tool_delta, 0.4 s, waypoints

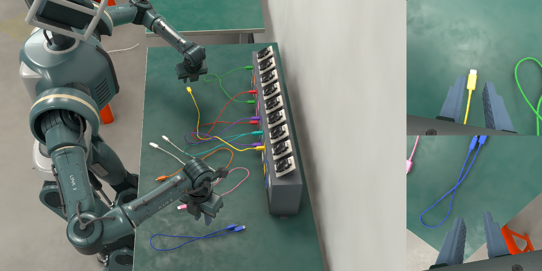R -31 1250 885, 4 100 6, 84 0 -54, 24. L -87 1357 1608, -14 88 45, 96 0 29, 24. Base. Camera 1427, -2 72 69, 100 2 0

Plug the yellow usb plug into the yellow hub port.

R500500500 L476501547503500494500 B500500500
